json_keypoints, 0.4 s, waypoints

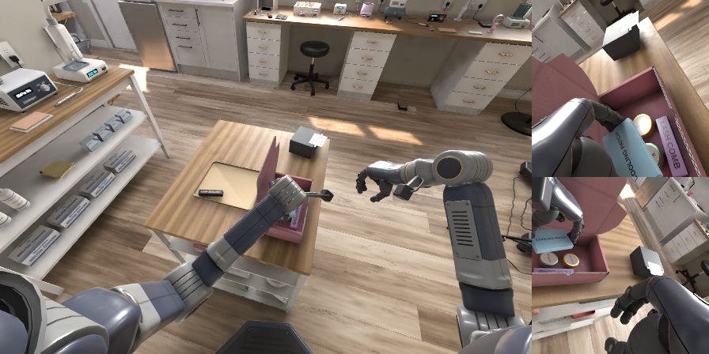R 492 -264 1004, 0 0 -100, 82 57 0, 24, tips 15 27 124, 24 66 126, 6 67 125, -10 40 66, -21 39 60. L 505 -33 908, -1 0 -100, -100 -3 1, 82, tips 14 3 125, 24 -95 127, 6 -91 125, -10 -43 56, -22 -41 51. Base. Head 4 50. Camera 110 4 1510, 64 5 -77, 7 -100 0
{"right": {"points": [492.2, -263.9, 1123.7, 474.4, -276.8, 1003.7, 510.3, -251.5, 1003.7], "thumb": [14.7, 27.5, 124.3], "index": [24.1, 66.3, 125.6], "middle": [6.0, 66.5, 125.2], "ring": [-9.7, 40.2, 66.3], "little": [-21.2, 39.4, 59.6]}, "left": {"points": [505.9, -33.7, 1028.2, 454.0, -34.9, 908.7, 555.6, -31.7, 907.8], "thumb": [14.5, 3.4, 124.9], "index": [23.6, -95.2, 127.2], "middle": [6.3, -91.3, 125.2], "ring": [-10.0, -43.0, 56.0], "little": [-21.7, -41.4, 51.3]}, "base": [0.0, 0.0, 0.000], "head": [0.070, 0.871]}

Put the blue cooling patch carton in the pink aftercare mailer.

{"right": {"points": [492.4, -263.7, 1123.5, 474.3, -276.8, 1003.5, 510.6, -251.2, 1003.5], "thumb": [14.7, 27.2, 124.4], "index": [24.1, 66.5, 125.7], "middle": [6.0, 66.7, 125.2], "ring": [-9.7, 40.3, 65.5], "little": [-21.0, 39.4, 59.7]}, "left": {"points": [547.0, -44.4, 1016.1, 503.7, -48.2, 896.2, 589.5, -39.4, 896.0], "thumb": [14.3, -7.1, 126.0], "index": [23.6, -94.6, 127.2], "middle": [6.3, -80.3, 124.3], "ring": [-10.3, -42.4, 56.1], "little": [-21.1, -41.0, 51.7]}, "base": [0.1, 0.0, 0.000], "head": [0.068, 0.872]}
